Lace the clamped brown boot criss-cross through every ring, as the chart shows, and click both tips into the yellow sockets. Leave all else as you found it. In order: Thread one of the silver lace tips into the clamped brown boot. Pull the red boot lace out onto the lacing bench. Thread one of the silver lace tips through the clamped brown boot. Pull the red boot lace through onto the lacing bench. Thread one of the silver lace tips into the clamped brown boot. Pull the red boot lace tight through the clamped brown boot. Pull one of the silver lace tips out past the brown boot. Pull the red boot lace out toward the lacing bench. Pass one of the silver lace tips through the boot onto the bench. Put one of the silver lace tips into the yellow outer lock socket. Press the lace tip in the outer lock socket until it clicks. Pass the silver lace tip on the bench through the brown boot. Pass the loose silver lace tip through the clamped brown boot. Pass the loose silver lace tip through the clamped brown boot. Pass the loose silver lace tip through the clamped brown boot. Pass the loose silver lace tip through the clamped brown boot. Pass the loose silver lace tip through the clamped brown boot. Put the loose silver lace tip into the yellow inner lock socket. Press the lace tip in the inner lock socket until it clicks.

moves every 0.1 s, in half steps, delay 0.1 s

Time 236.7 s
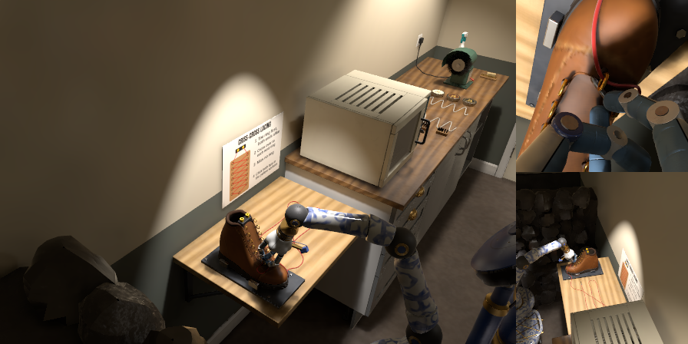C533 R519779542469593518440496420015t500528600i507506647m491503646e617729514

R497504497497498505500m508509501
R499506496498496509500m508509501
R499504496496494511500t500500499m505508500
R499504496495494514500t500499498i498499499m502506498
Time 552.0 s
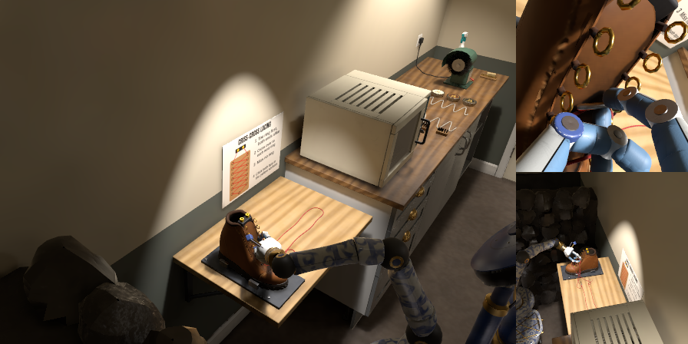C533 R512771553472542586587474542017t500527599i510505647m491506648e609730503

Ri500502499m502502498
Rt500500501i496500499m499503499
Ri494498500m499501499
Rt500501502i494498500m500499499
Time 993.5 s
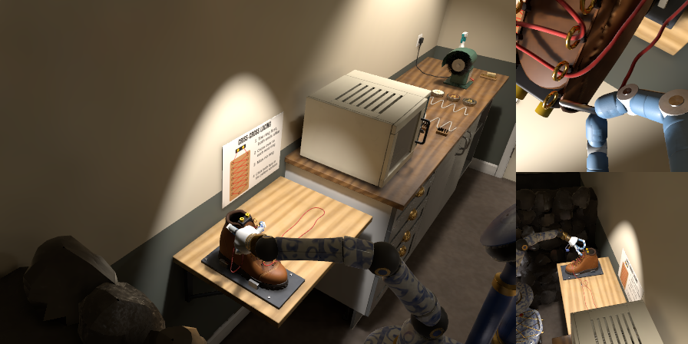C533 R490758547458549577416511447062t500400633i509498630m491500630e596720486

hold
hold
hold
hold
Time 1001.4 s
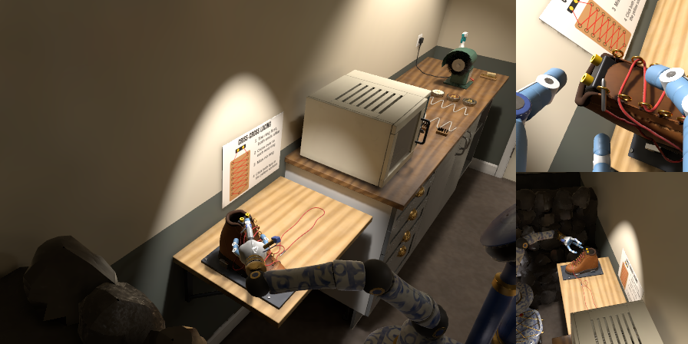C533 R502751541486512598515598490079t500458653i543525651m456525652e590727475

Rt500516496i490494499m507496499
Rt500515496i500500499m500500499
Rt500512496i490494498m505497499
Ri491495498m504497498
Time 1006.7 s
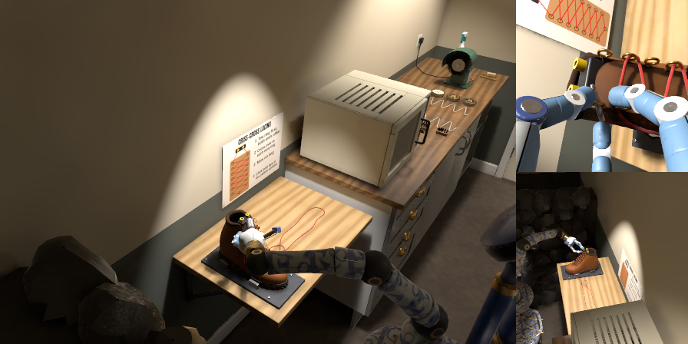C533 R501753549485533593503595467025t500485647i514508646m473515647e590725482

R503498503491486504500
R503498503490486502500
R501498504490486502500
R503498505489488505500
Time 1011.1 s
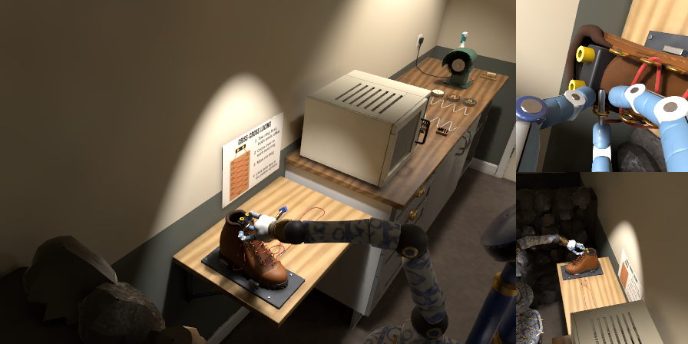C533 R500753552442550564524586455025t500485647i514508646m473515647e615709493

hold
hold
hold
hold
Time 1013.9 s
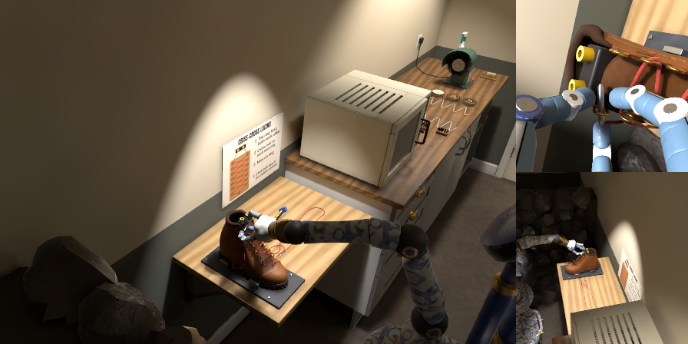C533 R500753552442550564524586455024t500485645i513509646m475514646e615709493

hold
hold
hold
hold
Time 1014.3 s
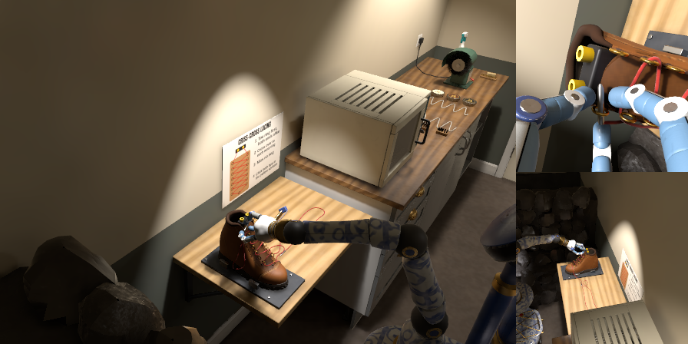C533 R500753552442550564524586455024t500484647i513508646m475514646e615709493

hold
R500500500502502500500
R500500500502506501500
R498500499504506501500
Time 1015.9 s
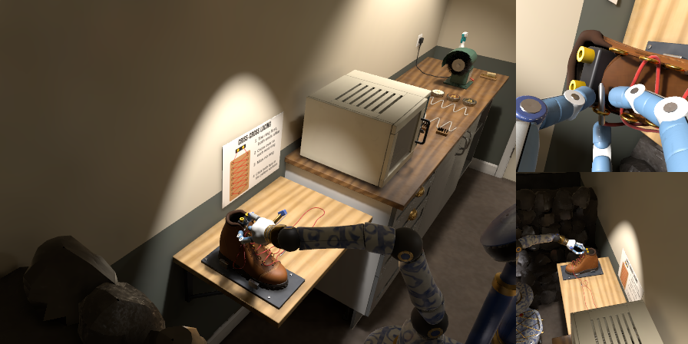C533 R500753552448546572520588458024t500484647i513508646m475514646e611710491

hold
R502500500498496500500
R502500501494492501500
R502498501490488502500
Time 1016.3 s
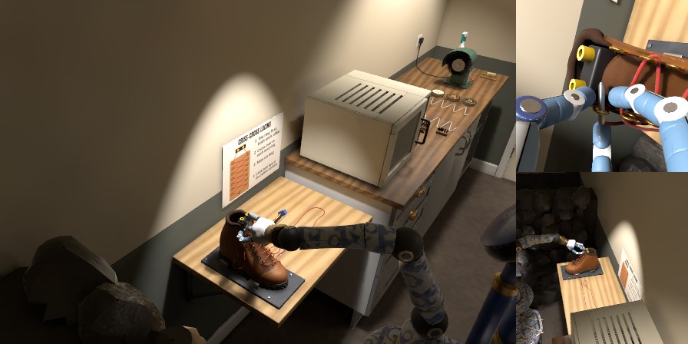C533 R500753552446547570520588457024t500484647i513508646m475514646e611710491

R502500500488484503500
R504498499488484503500
R504498501488484501500
R503500503488484501500
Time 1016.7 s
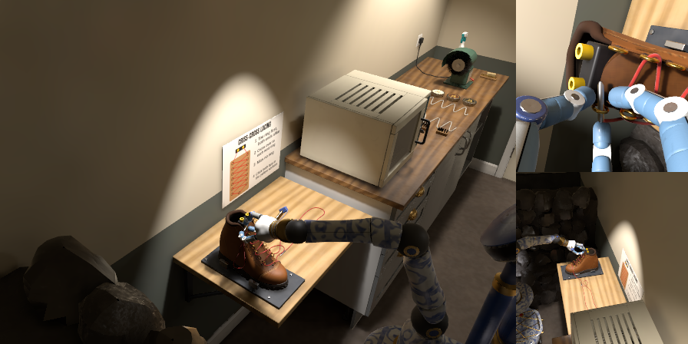C533 R500753551439551561523585453024t500484647i513508646m475514646e616708493

R503500503488482501500
R502498501488482501500
R502498501488484501500
R502500501488484503500
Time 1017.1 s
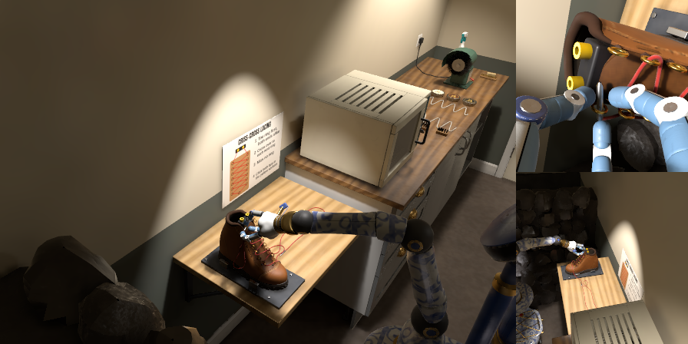C533 R501753552432555548529581449024t500484647i513508646m475514646e620707497

R503500503488482503500
R503498503488482503500
R503498503488482503500
R502498501490486500500
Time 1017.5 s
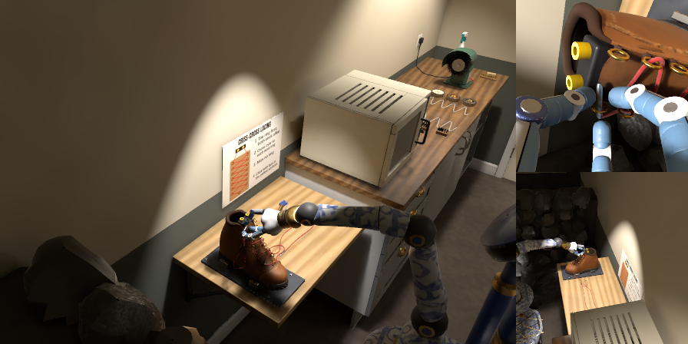C533 R501752552426557535534578446024t500485647i513508646m475514646e623706501

R502498501492488500500
R500500500494492501500
hold
hold
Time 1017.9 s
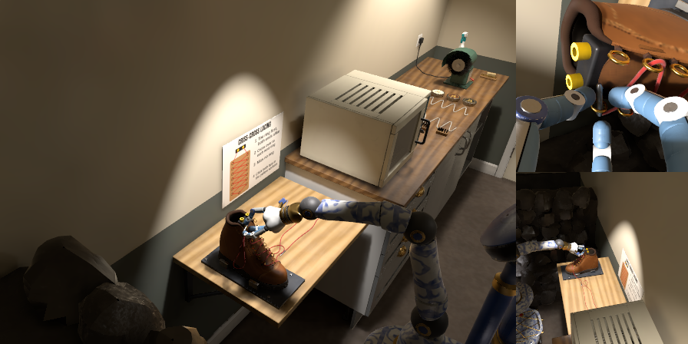C533 R501752552423558527537575445024t500485647i513508646m475514646e624706505

hold
Rm502499500
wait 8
R500498500
R500498500502500500500
R500496502
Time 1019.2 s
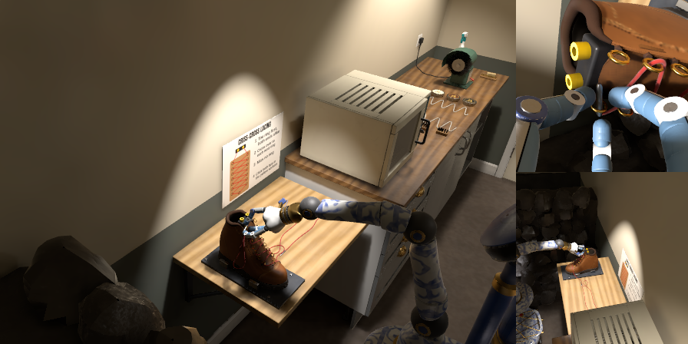C533 R501752552423558527537575445022t500485647i513508646m477513646e624707505

R500496502501502498500
R500498502501502498500
R500500498504502499500
R500500500504504499500
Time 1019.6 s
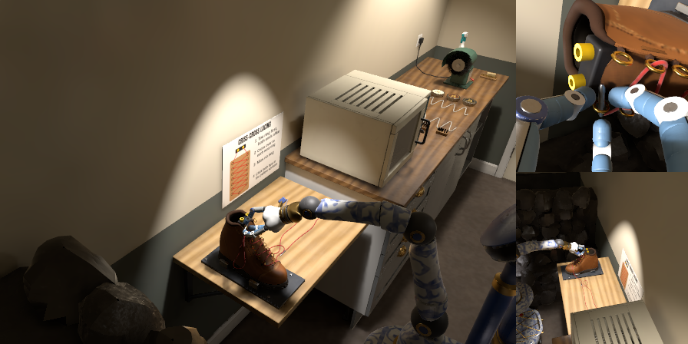C533 R501752552424558529537576446022t500485647i513508646m477513646e624707505

R500500500504506499500
R500498500504506499500
R500498500504506499500
R500500500504506499500
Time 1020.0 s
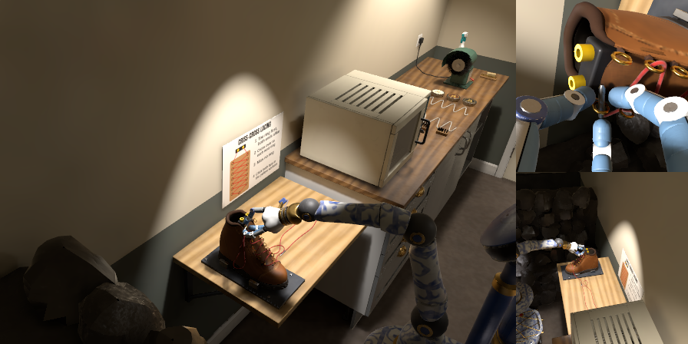C533 R501752552425558533536577447022t500484647i513508646m477513646e624706503

R500500498504506499500
R500500500504506499500
R500500500504504501500
R500500500504504501500
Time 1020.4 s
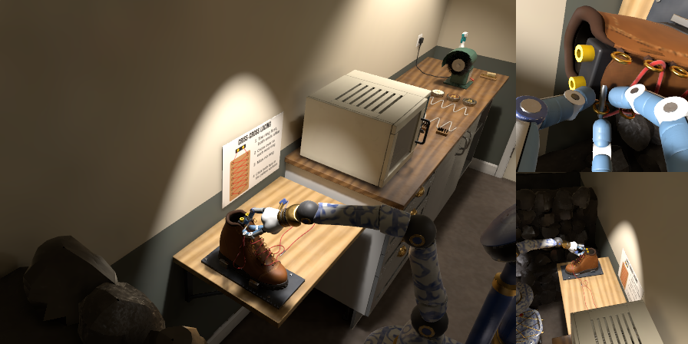C533 R501752552427557538534578448023t500484647i513508646m477513646e623706502

R500498500504504499500
R498498499502504500500
hold
R500500500
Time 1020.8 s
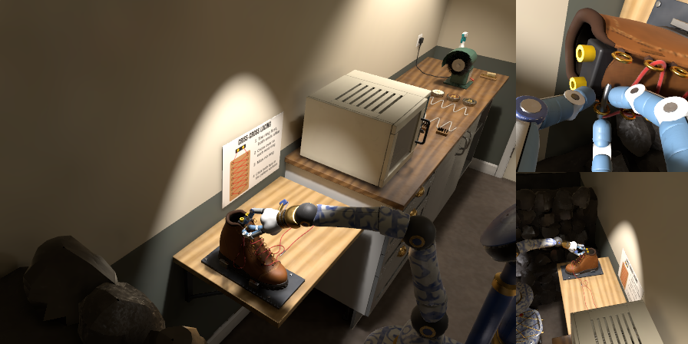C533 R501752552428556541532579448023t500484647i513508646m477513646e622706500

hold
Rt500502500i499499500m498501500
hold
hold
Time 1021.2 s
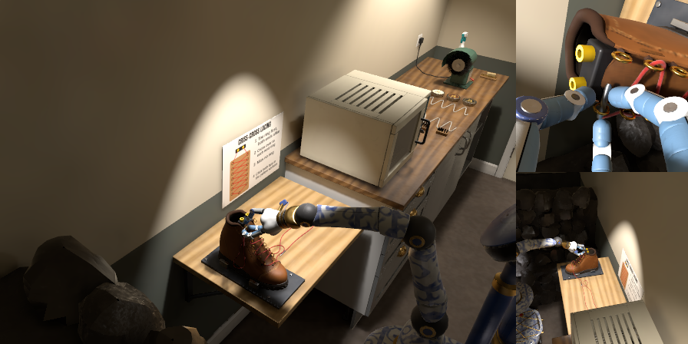C533 R501752552428556541532579448022t500485647i513508646m476514646e622706500

Ri499499500
hold
hold
hold
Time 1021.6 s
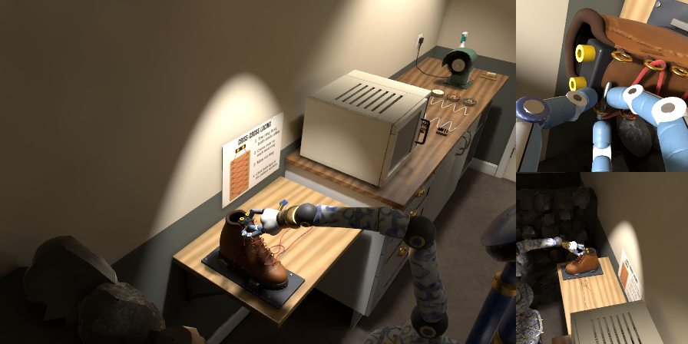C533 R501752552428556541532579448021t500486647i512507646m475514646e622706500

hold
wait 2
R502500500499502502500
R502502500497504507500
R501502498496508509500
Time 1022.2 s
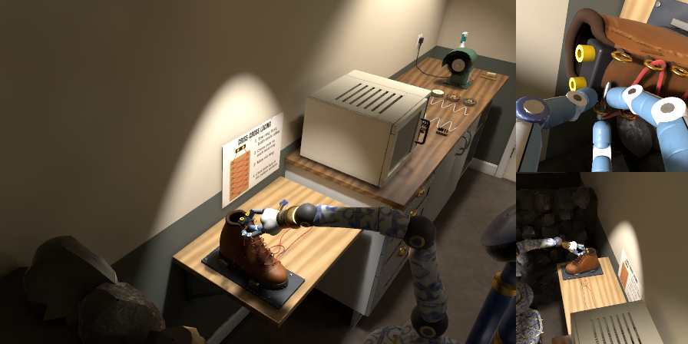C533 R501752552428556541532579448021t500486647i512507646m475514646e622706500

R501502498496510511500
R500502498496510511500
R502504500494508512500
R500502500494508512500
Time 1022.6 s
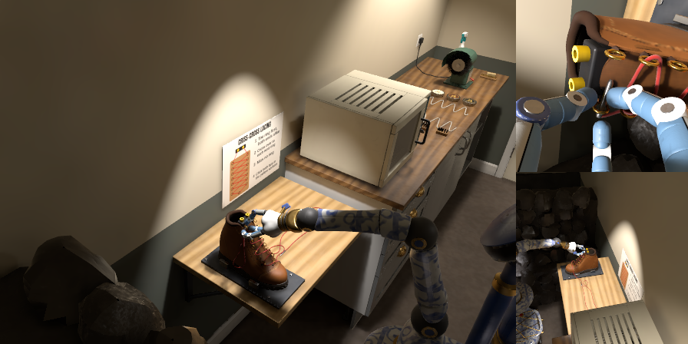C533 R501752552426552544522580444021t500486647i512507646m475514646e623706498

R501502498495508514500i500501501
R501502498496508511500
R501500498496506509500
R500500500
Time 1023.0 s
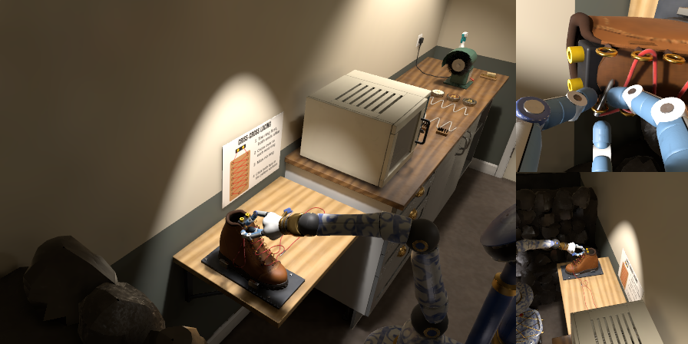C533 R502753552425547546512579440022t500486647i512507647m475514646e623706496

hold
hold
hold
hold
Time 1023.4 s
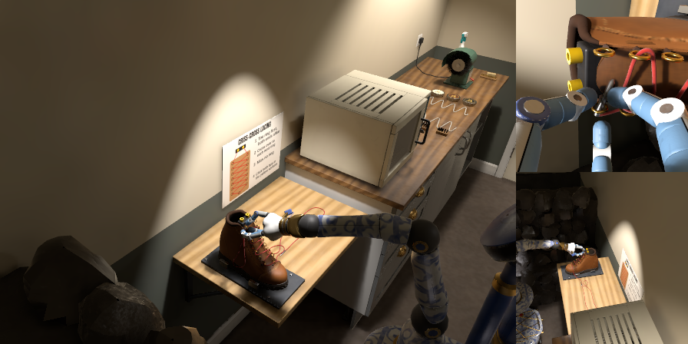C533 R502753552424546547510578439022t500486647i512507647m475514646e623706495

hold
R498500500499500502500
R497502503
R497502503499498502500
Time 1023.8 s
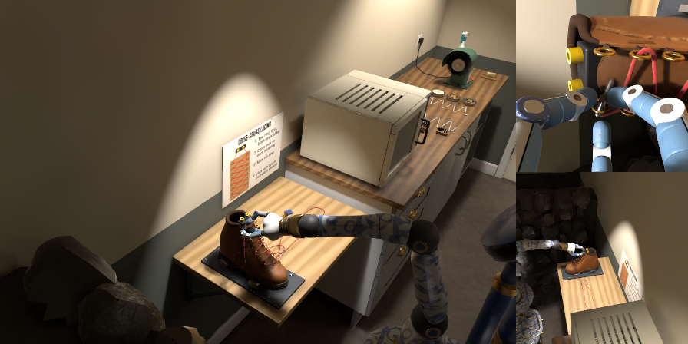C533 R501753552424546546509578438022t500486647i512507647m475514646e623706495

R499502502499498502500
R499502502497498503500
R499502502496498501500
R499502504498498500500
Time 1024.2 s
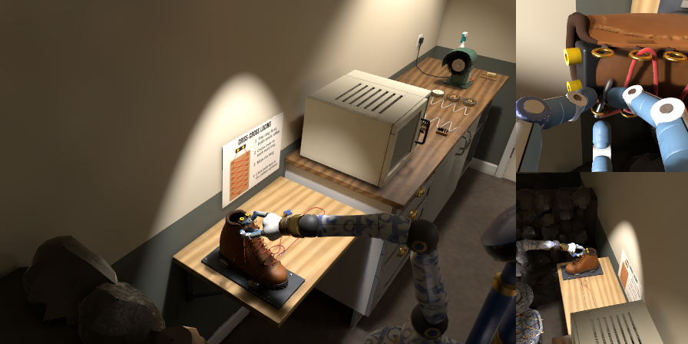C533 R501753552423545544509577437022t500487646i512507647m475514646e623706496

hold
Rt500499501
Rt500498501
Rt500497501
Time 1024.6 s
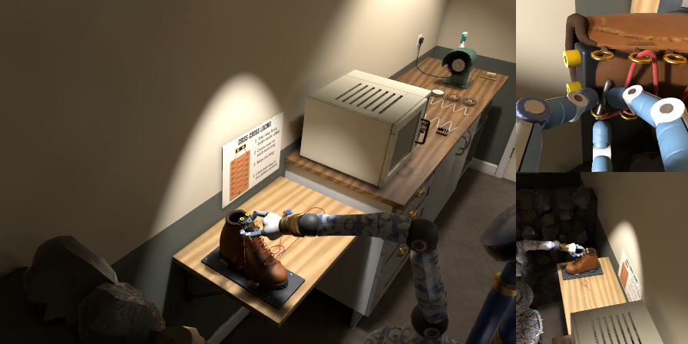C533 R501753552422545544509577437021t500487646i512507647m475514646e623706496

Rt500497501
Rt500496501
Rt500496502
R498500500498498500500
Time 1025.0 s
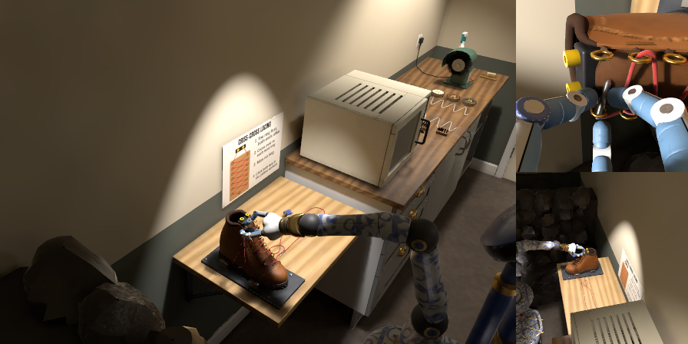C533 R501753552422545544509577437021t500487646i512507647m475514646e623706496

R498502500494500501500t500495502
R498502500490500502500t500496502
R498504500488498503500
R499500502504500499500
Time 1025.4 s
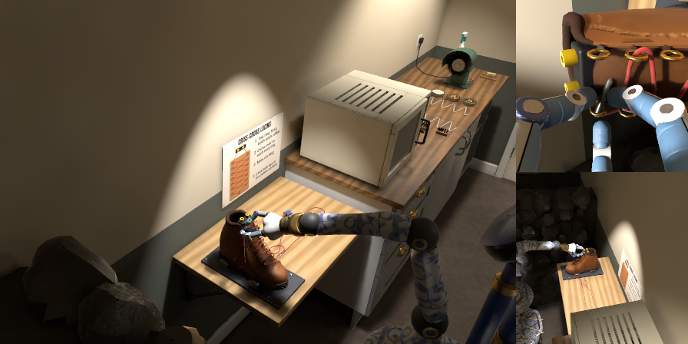C533 R501754552422546541508574433022t500486647i512507647m475514646e623706498

Rt500498501
hold
Rt500498501
Rt500498501
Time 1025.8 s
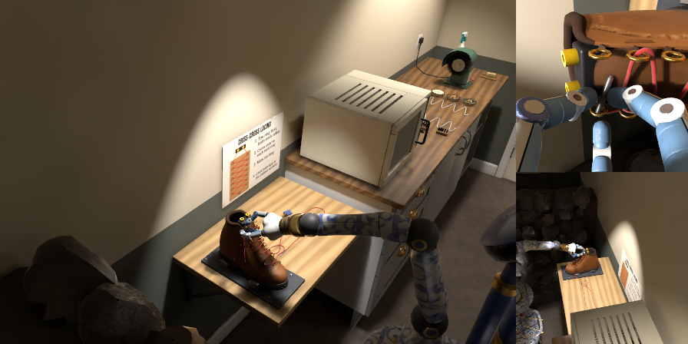C533 R501754552422546543509576435022t500486647i512507647m475514646e623706497

hold
hold
hold
R500500500
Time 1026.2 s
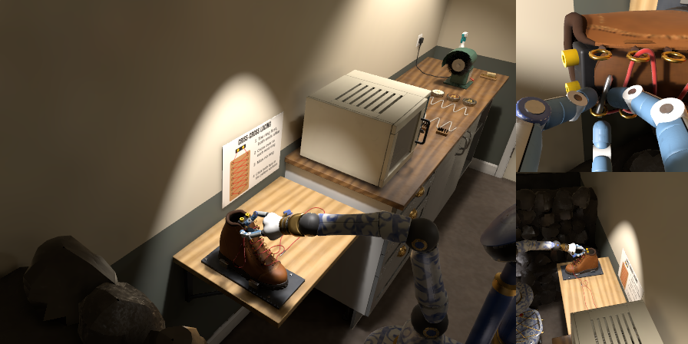C533 R501754552422546543509576435021t500487647i512507647m475514646e623706497

Rt500497500
R500498500
hold
hold
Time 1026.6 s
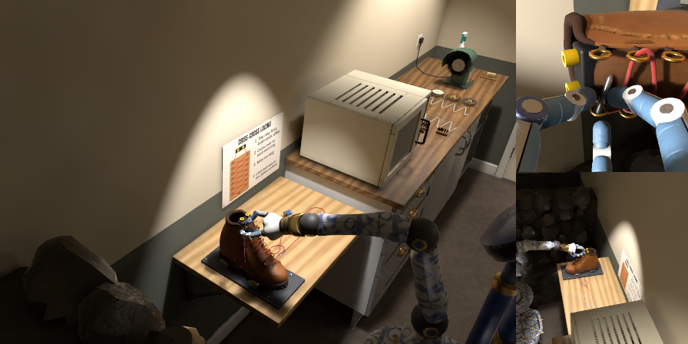C533 R501753552422546543509576435022t500485646i512507647m475514646e623706497

Rt500500501
Rt500501501
Rt500505501
Rt500505500
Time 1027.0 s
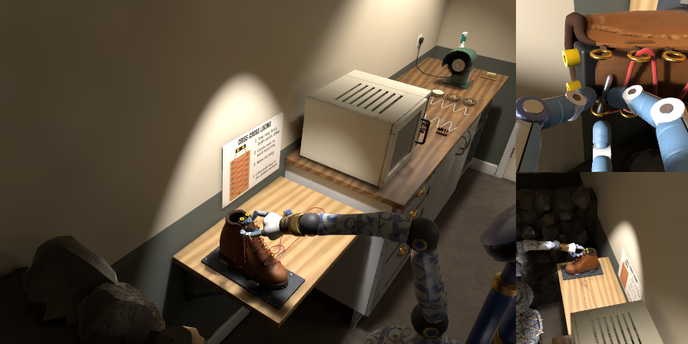C533 R501753552422546543509576435022t500486647i512507647m475514646e623706497

Rt500506500
Rt500501499
Rt500498499
Rt500496498i500499499
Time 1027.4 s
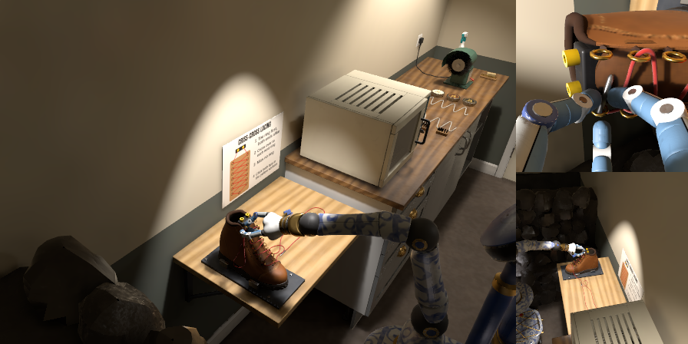C533 R501753552422546543509576435019t500490647i512507647m475514646e623706497

hold
Rt500499500
hold
Rt500501501
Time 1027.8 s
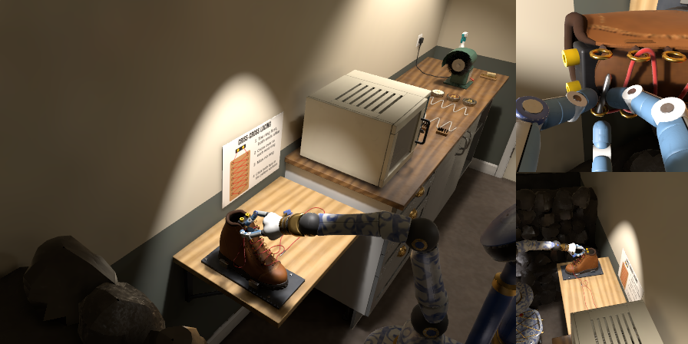C533 R501753552422546543509576435021t500487646i512507646m475514646e623706497

hold
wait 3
R500502502
R499502502
hold
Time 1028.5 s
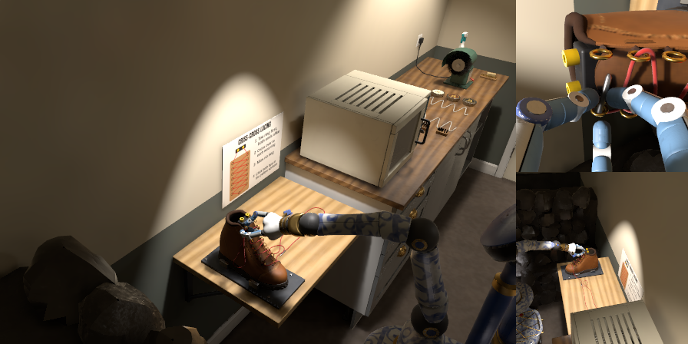C533 R501753552422546543509576435020t500488646i512507646m475514646e623706497

R498500500
R500500500
Rt500500501
hold
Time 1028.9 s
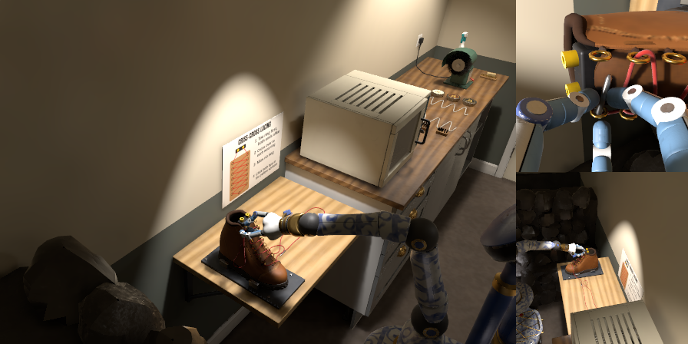C533 R501754552422546543509576435020t500488646i512507646m475514646e623706497

hold
hold
hold
Rt500502499i497498500
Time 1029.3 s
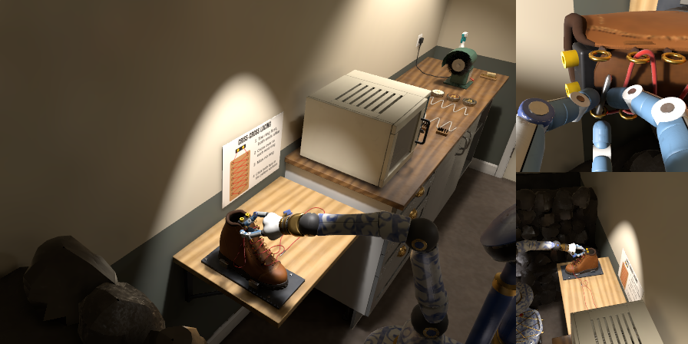C533 R501754552422546543509576435020t500489647i512507646m475514646e623706497

Rt500503499
Rt500504499
Rt500505499i496498500
hold
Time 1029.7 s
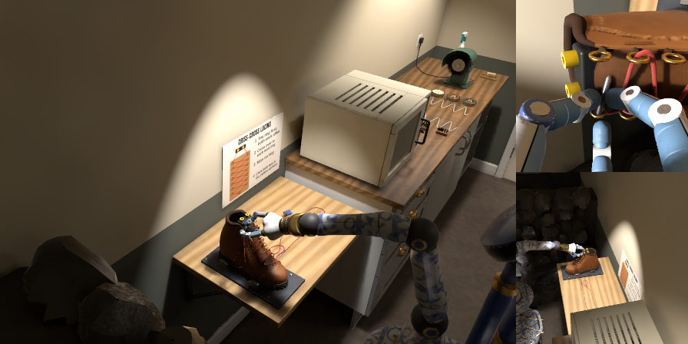C533 R501754552422546543509576435018t500490647i510506647m475514646e623706497

Ri496497500
Rt500503498i495496498
Rt500502498i495494497
Rt500501497i495494496
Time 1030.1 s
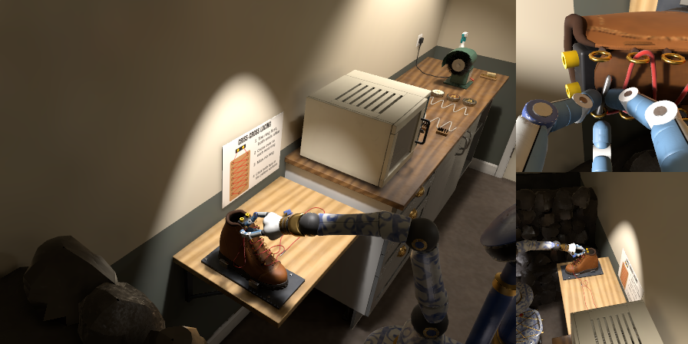C533 R501754552422546543509576435017t500491647i509506648m475514646e623706497

hold
hold
hold
R502498500
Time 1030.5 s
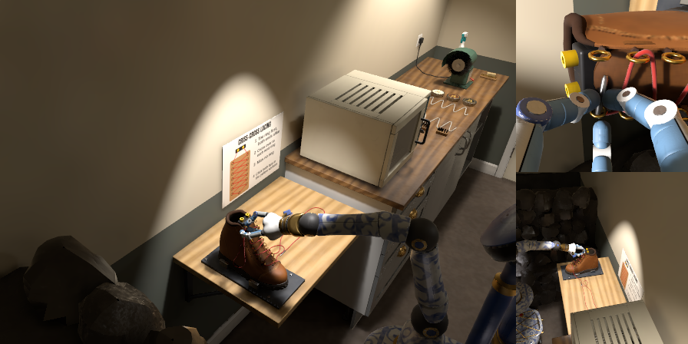C533 R501754552422546543509576435017t500489646i508504647m475514646e623706497

R504498501
R505500503
R505500505
R507498504
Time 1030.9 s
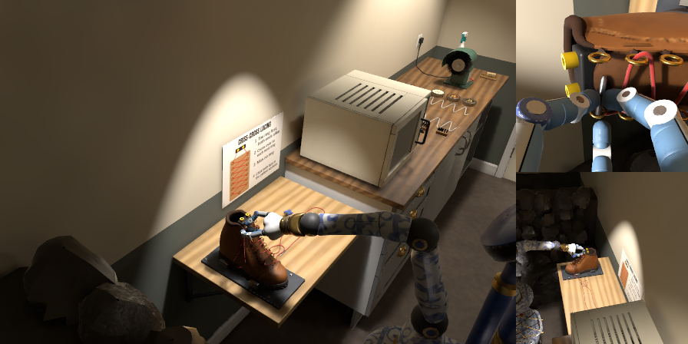C533 R501754553422546543509576435016t500489645i508504647m475514646e623706497

R509496504
R511496502
R510494500
R514492497
